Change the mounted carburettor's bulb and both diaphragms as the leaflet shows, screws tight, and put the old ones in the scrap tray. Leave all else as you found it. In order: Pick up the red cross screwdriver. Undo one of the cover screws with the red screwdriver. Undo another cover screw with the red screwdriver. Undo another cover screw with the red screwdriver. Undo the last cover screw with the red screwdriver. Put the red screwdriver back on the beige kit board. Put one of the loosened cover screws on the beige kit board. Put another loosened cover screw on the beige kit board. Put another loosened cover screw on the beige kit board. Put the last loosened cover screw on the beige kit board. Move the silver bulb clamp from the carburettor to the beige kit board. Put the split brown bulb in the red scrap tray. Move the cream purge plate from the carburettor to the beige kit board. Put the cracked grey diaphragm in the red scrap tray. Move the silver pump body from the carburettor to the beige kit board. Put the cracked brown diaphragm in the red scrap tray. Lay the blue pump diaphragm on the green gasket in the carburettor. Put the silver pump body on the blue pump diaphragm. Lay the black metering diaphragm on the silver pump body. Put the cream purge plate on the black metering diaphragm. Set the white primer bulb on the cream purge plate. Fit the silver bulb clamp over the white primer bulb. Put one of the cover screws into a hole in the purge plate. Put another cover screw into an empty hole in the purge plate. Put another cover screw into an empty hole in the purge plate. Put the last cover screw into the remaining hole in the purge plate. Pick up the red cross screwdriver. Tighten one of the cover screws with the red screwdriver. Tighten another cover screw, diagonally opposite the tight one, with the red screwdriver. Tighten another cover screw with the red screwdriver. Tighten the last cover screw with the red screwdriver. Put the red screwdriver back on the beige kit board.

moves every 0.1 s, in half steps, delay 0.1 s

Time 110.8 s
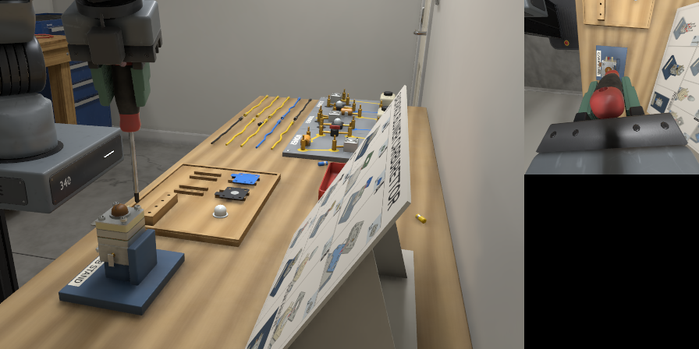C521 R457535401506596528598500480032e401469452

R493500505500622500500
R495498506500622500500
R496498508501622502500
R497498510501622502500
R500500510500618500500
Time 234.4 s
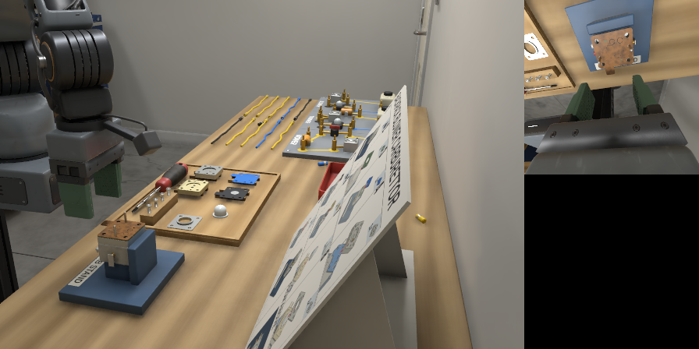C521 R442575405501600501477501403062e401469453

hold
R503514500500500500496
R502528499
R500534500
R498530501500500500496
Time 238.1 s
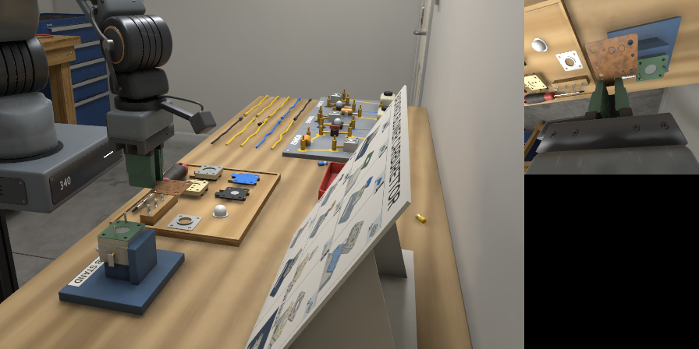C521 R463571420500600500477500403013e408469459

R605516576
R604518578
R608518580
R612520583499500498500
R612522580
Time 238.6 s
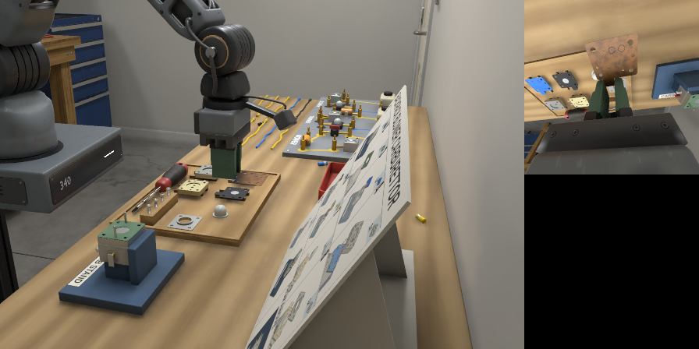C521 R490575442500600500477500403013e425477464

R609522578
R605524576
R601526573
R597528571
R594528568
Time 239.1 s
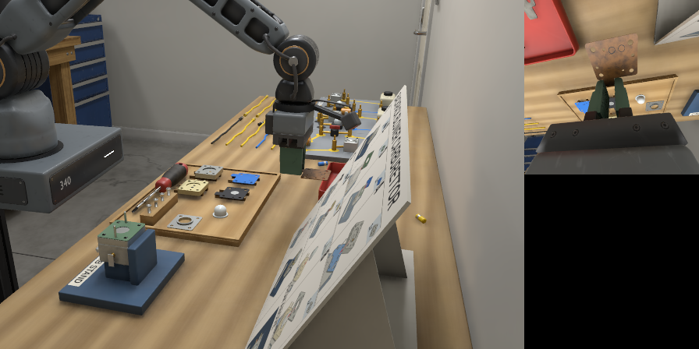C521 R517582462500600500477500403013e442493472

R593530566
R593532566
R579532557
R560532541
R534540520
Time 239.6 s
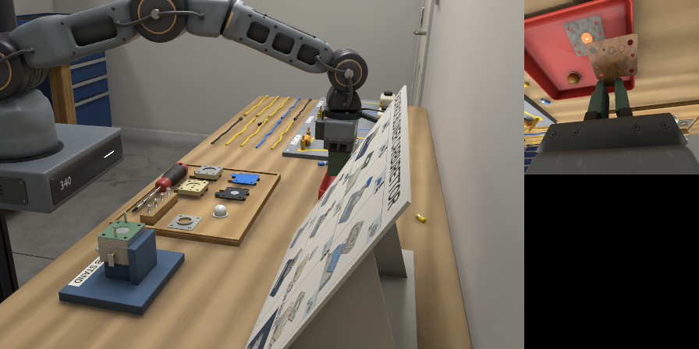C521 R538589478500600500477500403013e455520479

R513550508
R503546500
R500536500
R500522500
R500508500
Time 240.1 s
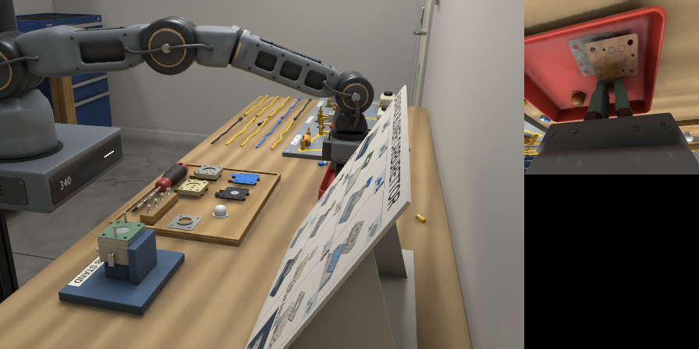C521 R539599479501600500477500403013e457529479

hold
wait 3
R500500497
hold
hold
hold
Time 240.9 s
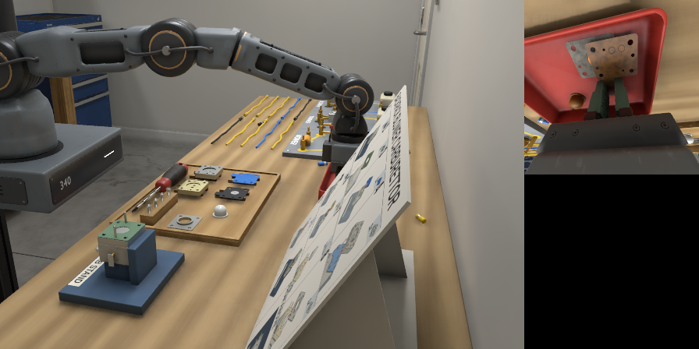C521 R539599479501600500477500403013e457530479

R500500500500500500510
hold
hold
hold
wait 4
R500486500500500500538
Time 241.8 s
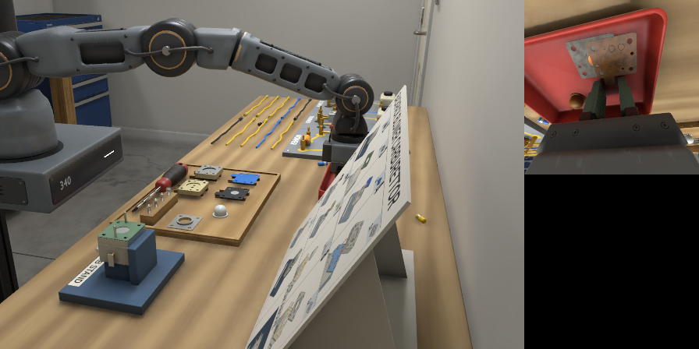C521 R539599479501600500477500403023e457530479

R500472500
R500450500
R496438501
R476446507
R452466512
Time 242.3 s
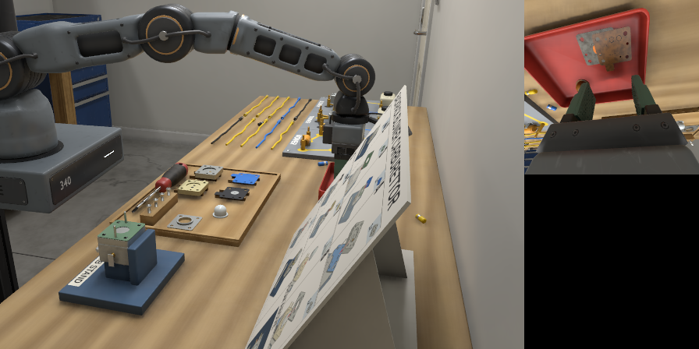C521 R538588479501600500477500403061e455519479

R425484519
R407496521
R392502524
R385504527
R381504530
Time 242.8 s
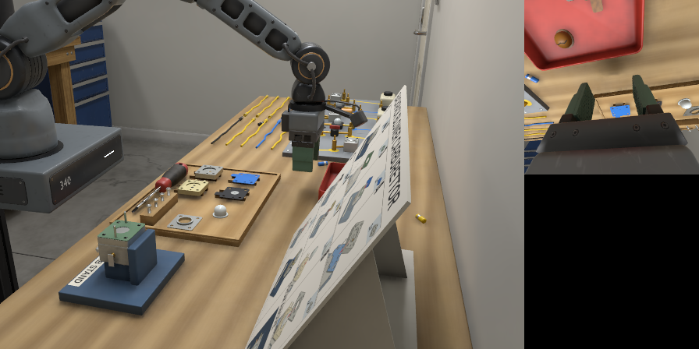C521 R514586485501600500477500403061e441491482

R383504529
R401506523
R425510516
R455518509
R479524505
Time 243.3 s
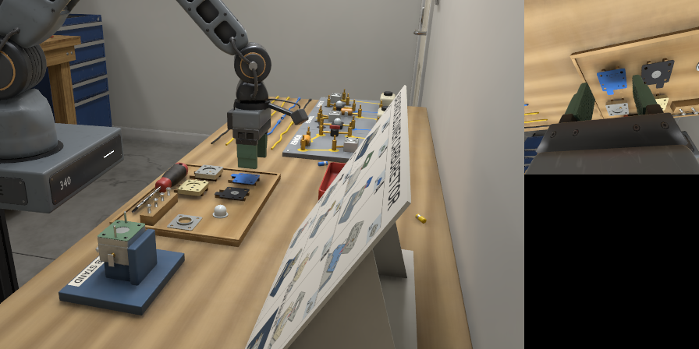C521 R491588489501600500477500403061e430479484

R494520502
hold
hold
R500502500
R500514500
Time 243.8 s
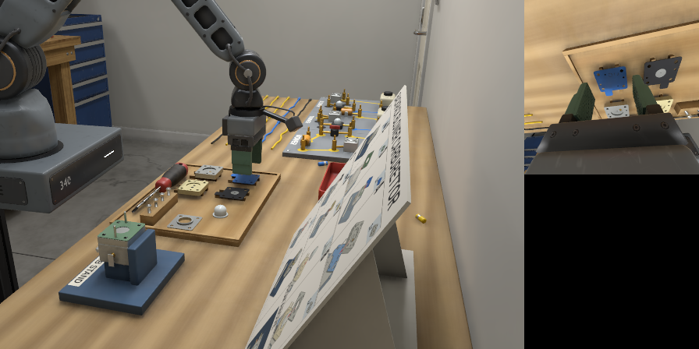C521 R490591490501600500477500403061e431480485

R500526500
R500530500
R500528500
R499518498
hold
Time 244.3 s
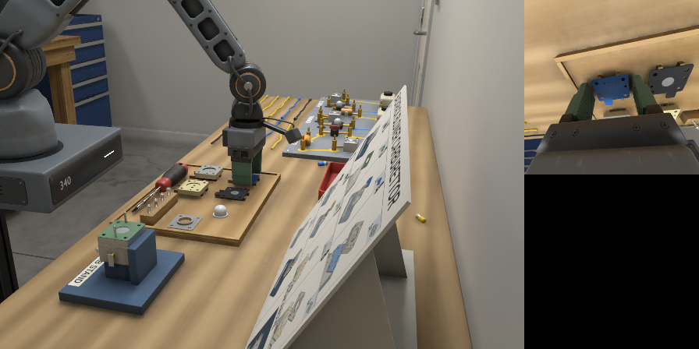C521 R490597490501600500477500403061e434484485

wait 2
R500500500500500500497
hold
R500500500500500500496
hold
R500500500500500500497
hold
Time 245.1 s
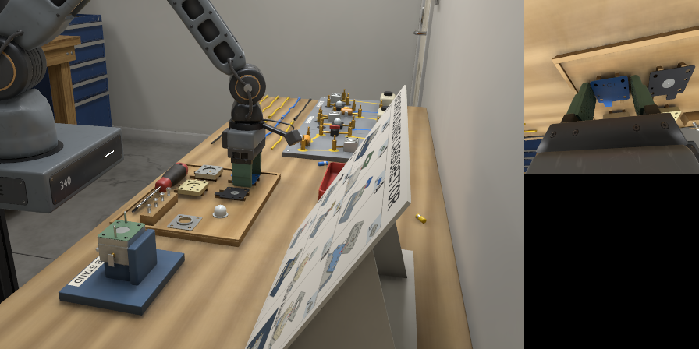C521 R490597490501600500477500403055e434484485

R500500500500500500497
hold
R500500500500500500497
hold
hold
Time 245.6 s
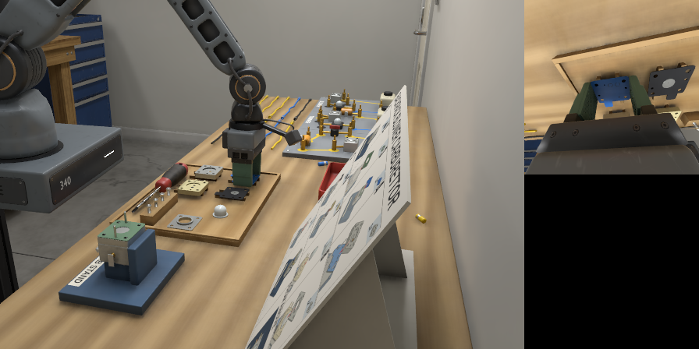C521 R490597490501600500477500403051e434484485

R500500500500500500496
R500500500500500500509
hold
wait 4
R500486500
R499472498
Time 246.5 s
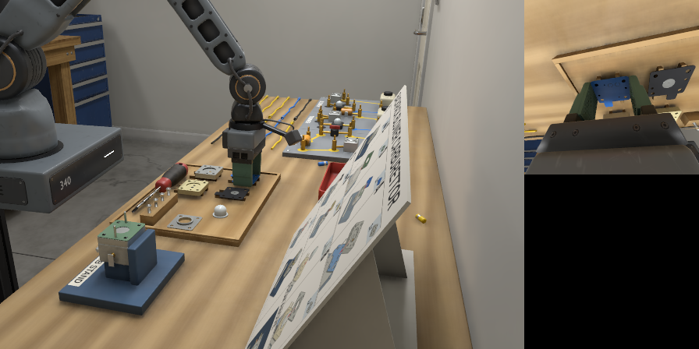C521 R490596490501600500477500403052e434483485

R496458491
R491452477
R478458445
R462468412
R451476393
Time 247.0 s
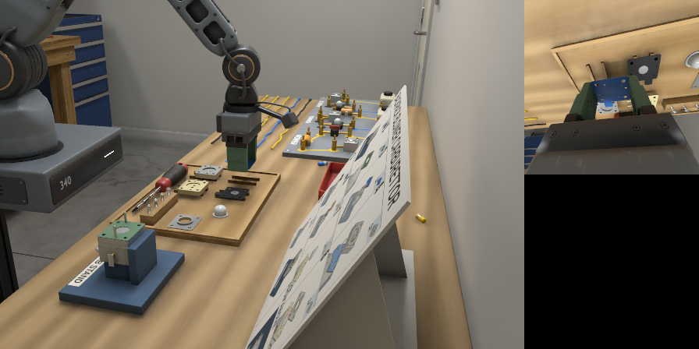C521 R486586479501600500477500403052e426476479

R452476390
R451476388
R451476385
R449476386
R451476388
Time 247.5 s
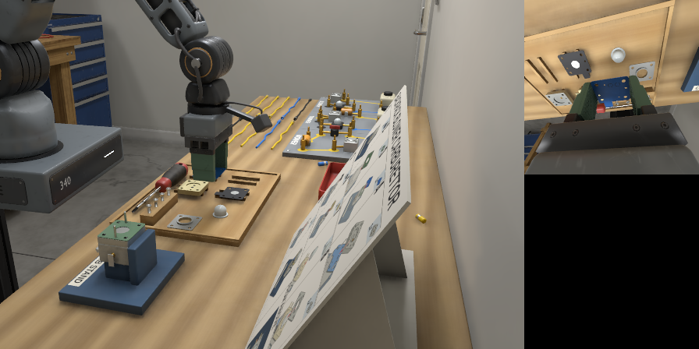C521 R474580449501600500477501403052e416471468

R449476386
R451476385
R451478385
R451482385
R451486388
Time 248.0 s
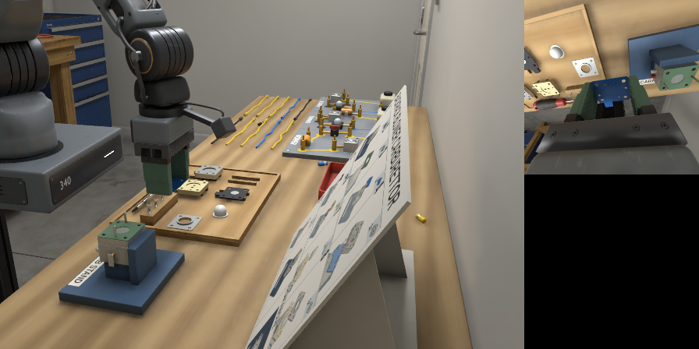C521 R461574419501600500477501403052e408470458

R455490395
R463496416
R475504440
R486512466
R495516486500498500500
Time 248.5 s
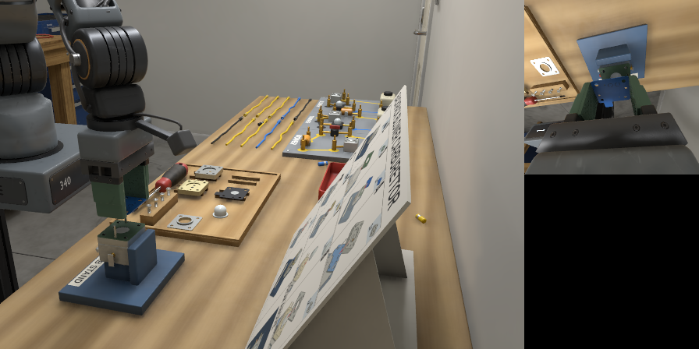C521 R453574400501600500477500403052e407472450

R500512497
R502504499
hold
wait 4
R500506500
R500512500
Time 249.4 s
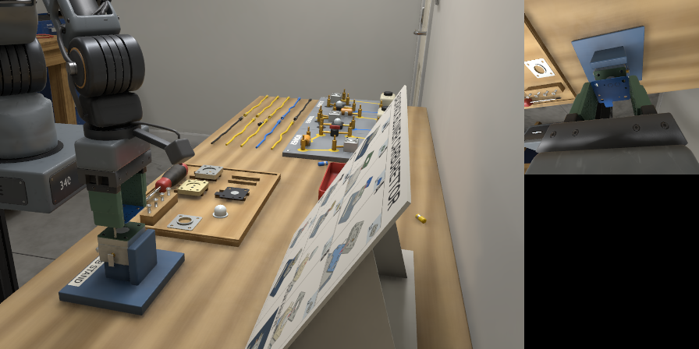C521 R453575399501600500477500403052e407473449

R500514500
R500512500
hold
hold
hold
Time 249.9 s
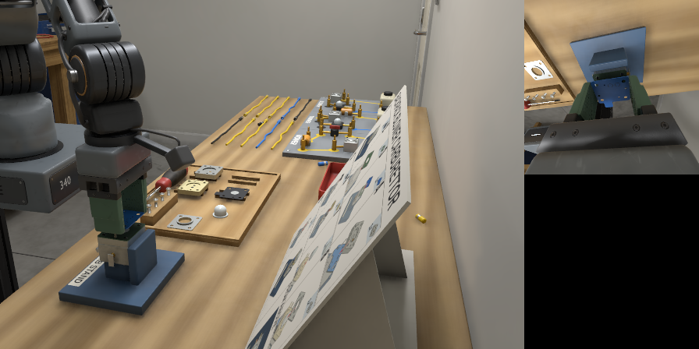C521 R453577399501600500477500403052e408474448

R500500500
R500494500
R500488500
R500486500
R500492500
hold
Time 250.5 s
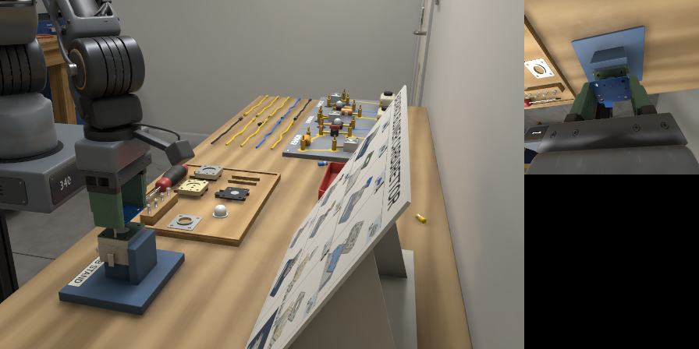C521 R453575399501600500477500403052e407473449

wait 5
R500504500
R500510500
R500514500
R500514500
hold
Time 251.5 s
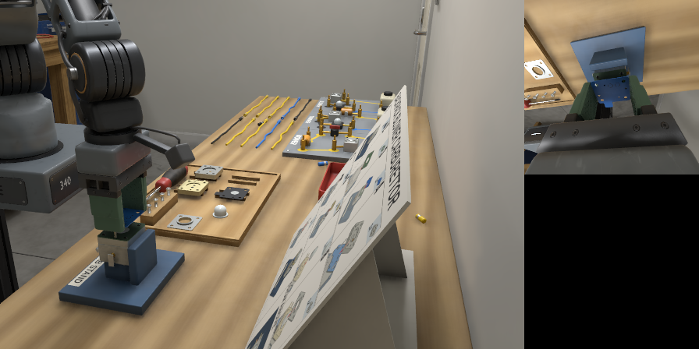C521 R453577399501600500477500403052e408474448

hold
hold
hold
R500510500
R500518500
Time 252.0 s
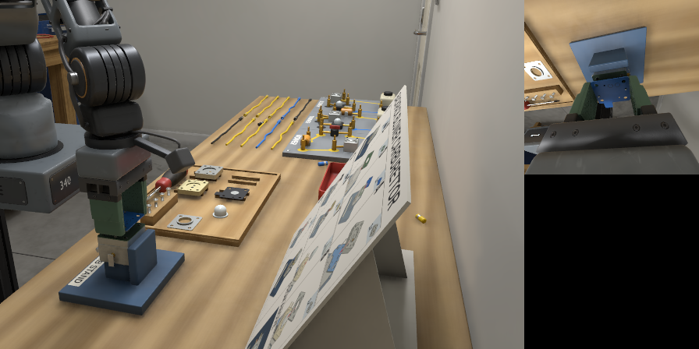C521 R453579399501600500477500403052e409474447

R500514500
hold
R498500501
hold
R500500500499500498510
hold
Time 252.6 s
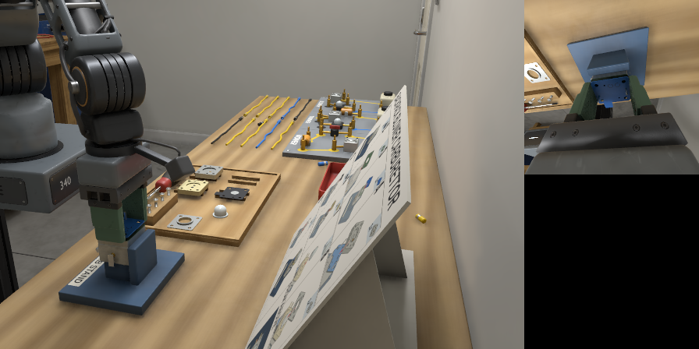C521 R453581399501600500477500403052e409475447

hold
hold
hold
hold
hold
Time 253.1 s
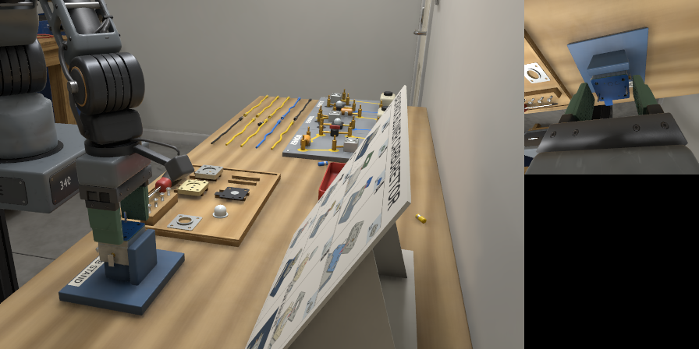C521 R453580399502600500477500403062e409475447

hold
R500486500
R502470503
R504464524
R510470549
R517484583501502502500
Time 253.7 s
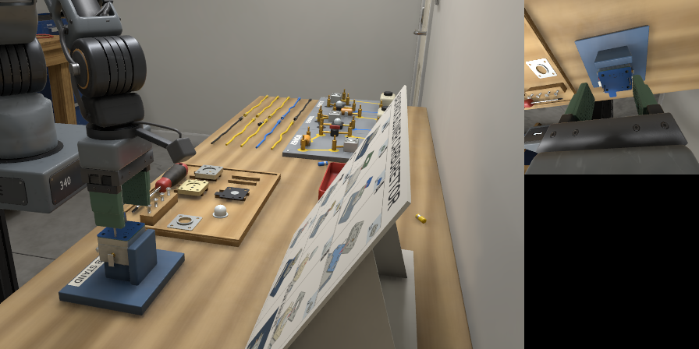C521 R454574404502600499477500403062e406471452

R523498613
R525510629
R526516634
R526520634
R526520631
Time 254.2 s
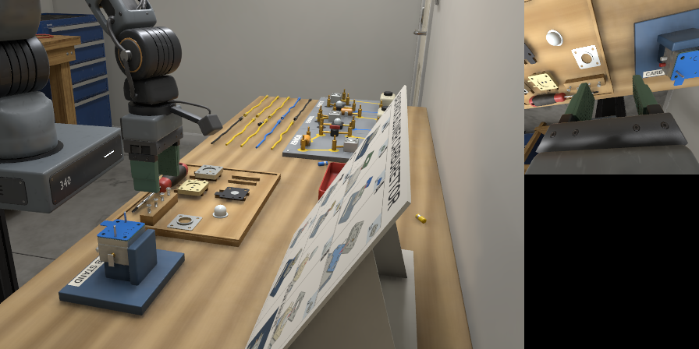C521 R459576437501600499477500403062e406467466

R527520632
R528520630
R528522630
R527522632
R526522631
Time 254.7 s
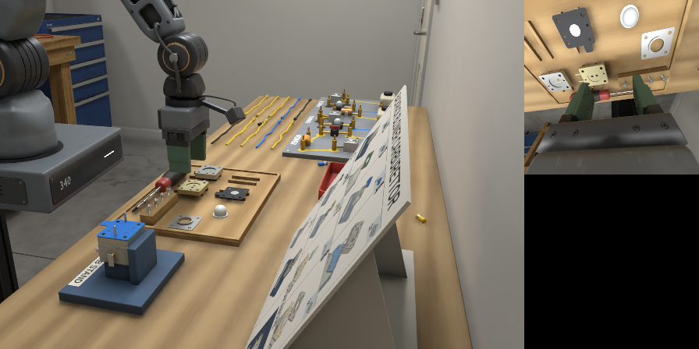C521 R466582471501600499477500403062e411467477

R525520626501502502500
R521520603
R516522575
R510526542
R504526517
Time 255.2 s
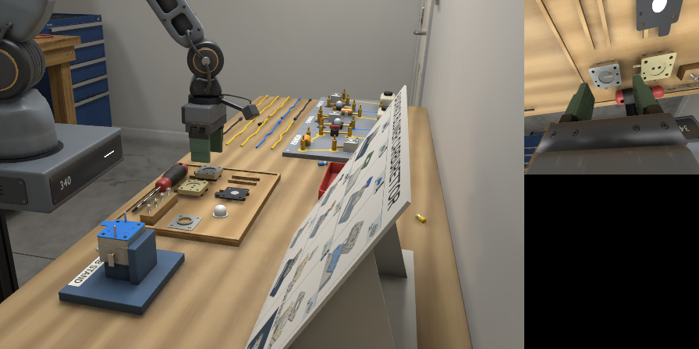C521 R470587495500600499476499403062e418471487

R502516503
R500506500
hold
hold
R500512500
R501526502
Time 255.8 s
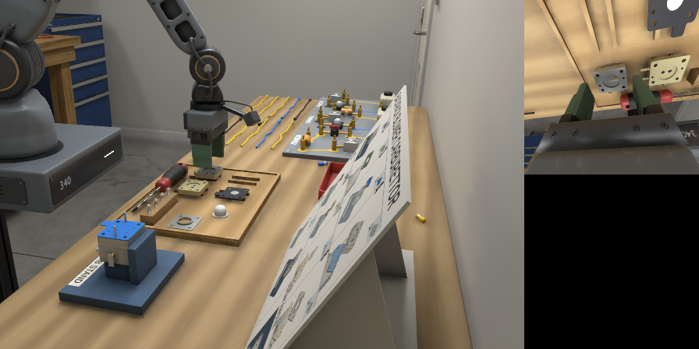C521 R470590495500600500476500403062e420473487

R503532500
R502528499
R499516498
hold
hold
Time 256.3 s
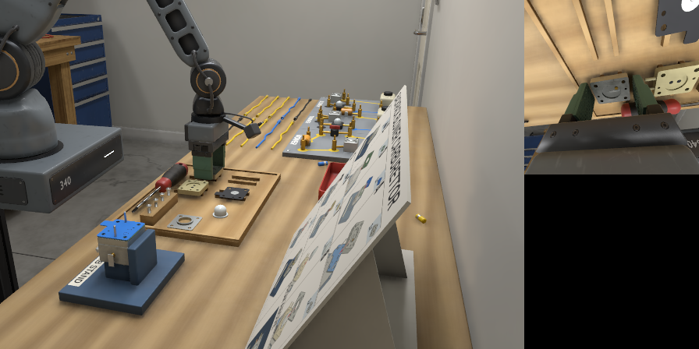C521 R470596495500600500476500403062e424475488

R500500500
R500500500500500500496
hold
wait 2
R500500500500500500496
hold
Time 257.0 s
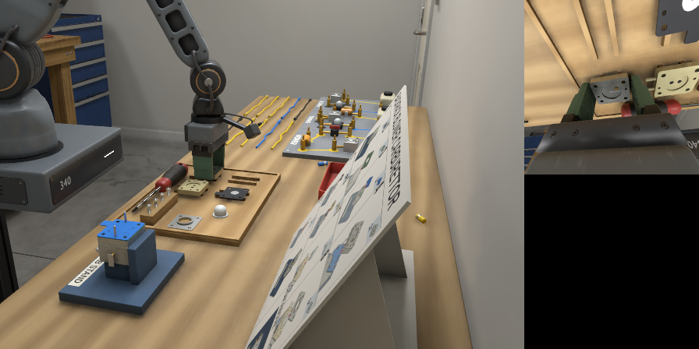C521 R470596495500600500476500403054e424475488

R500500500500500500496
hold
R500500500500500500496
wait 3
R500488500
R499472498
R499456491
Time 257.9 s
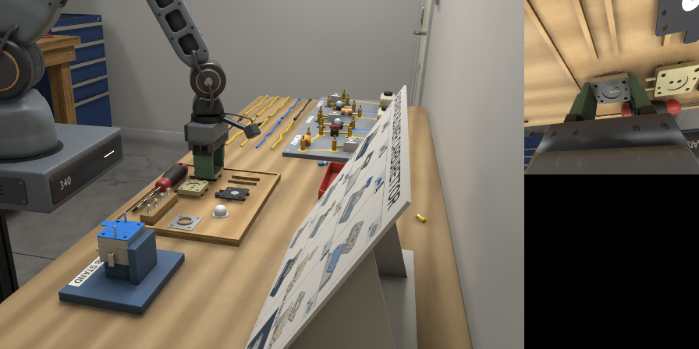C521 R470595495500600500476500403052e422474487

R494450475
R489458439
R482470408500498500500
R477476387
R475478381
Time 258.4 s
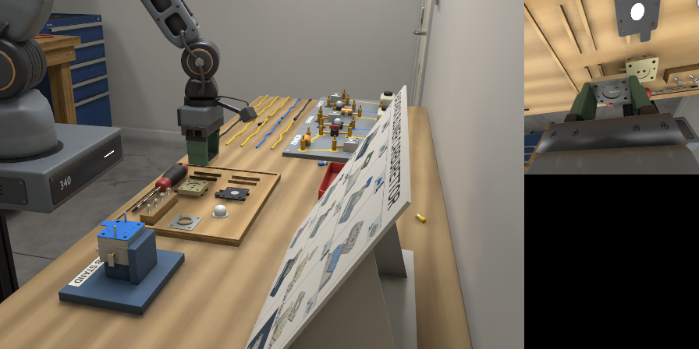C521 R468584481500600501477501403052e413468479

R475478378
R476478380
R475476378
R475476378
R476476380
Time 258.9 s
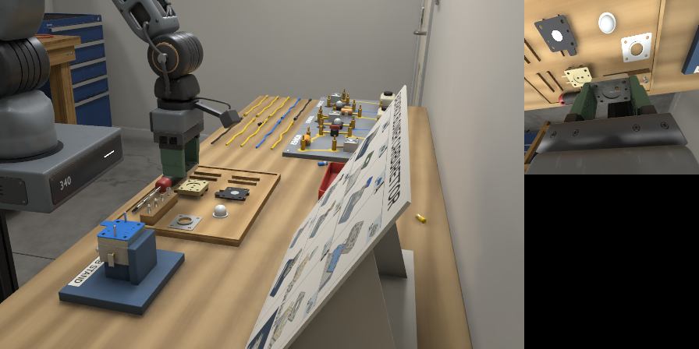C521 R462578449500600501477501403052e407467468

R476478380
R475480378
R475482378498498501500
R476484382
R478488388
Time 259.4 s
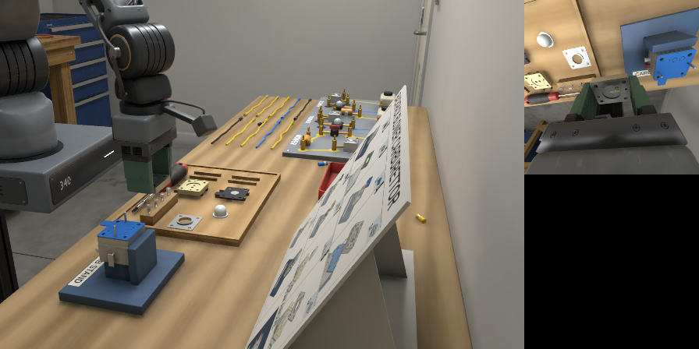C521 R456573417500600500477500403052e405469457

R483496409
R488502435
R495510465
R498514484
R499512496
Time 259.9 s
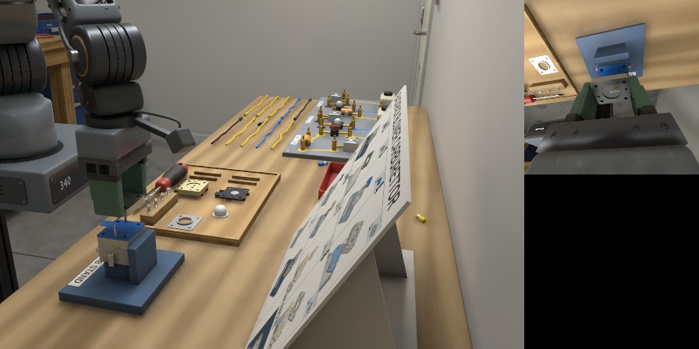C521 R452573400500600500477500403052e407472450

hold
hold
R500500500
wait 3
R500506500
R500510500
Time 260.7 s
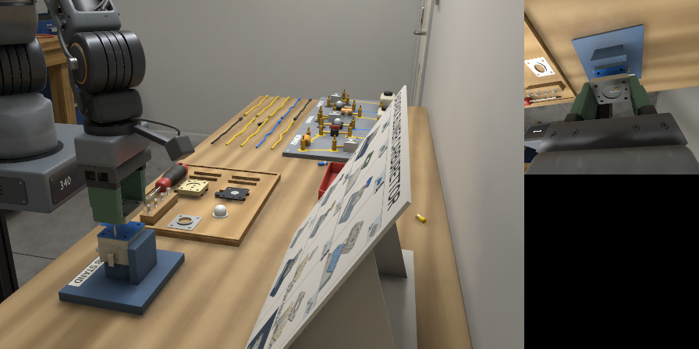C521 R452574399500600500477500403052e407473449

R500514500
R500512500
R500508500
hold
hold
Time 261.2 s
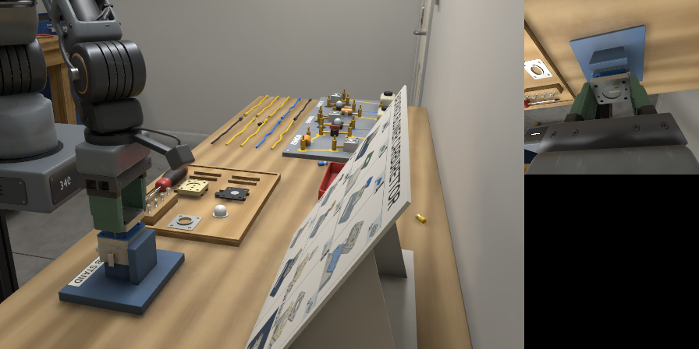C521 R452577399500600500477500403052e408474448

hold
R500504500
R500510500
R500514500
R500514500
hold
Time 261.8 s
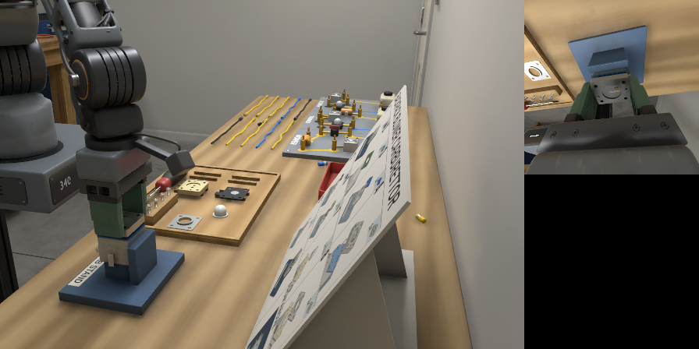C521 R452579399500600500477500403052e409475447

R500504500
hold
hold
R500500500500500500510
hold
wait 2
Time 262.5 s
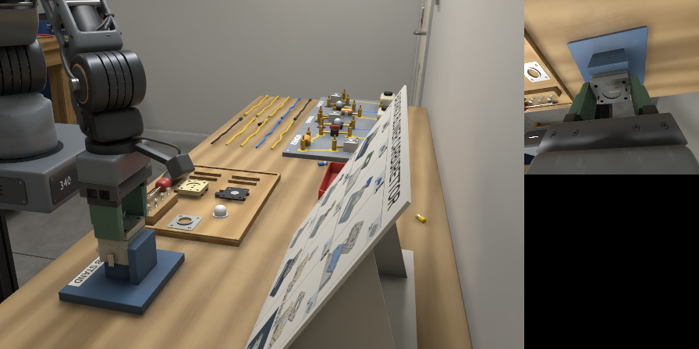C521 R452580399500600500477500403062e409475447

hold
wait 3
R500486500
R502472503
R511468522
R522474545
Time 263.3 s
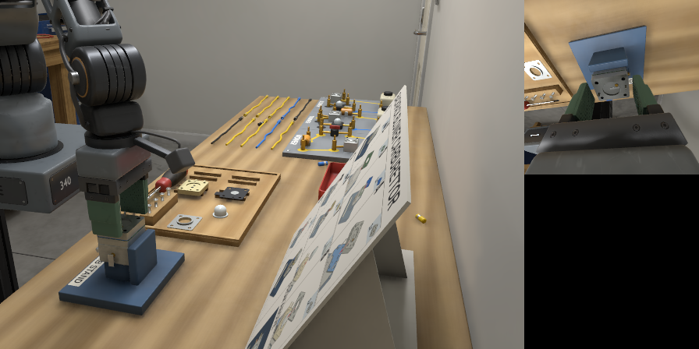C521 R453576400500600500477500403062e408473450

R539488576
R549502598
R555514613
R556518615
R557524616
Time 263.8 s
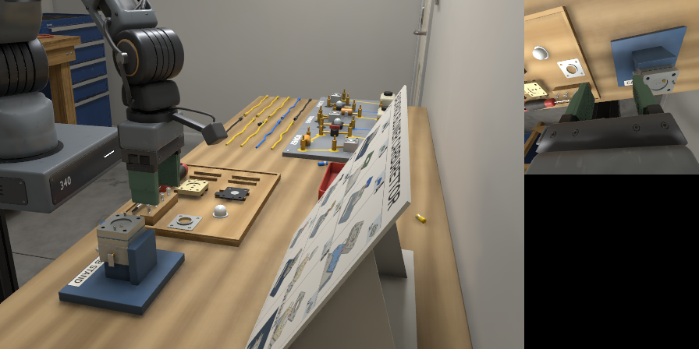C521 R464575423500600499477499403062e411470460

R556528615
R555530616
R556530615
R556528610
R552528605
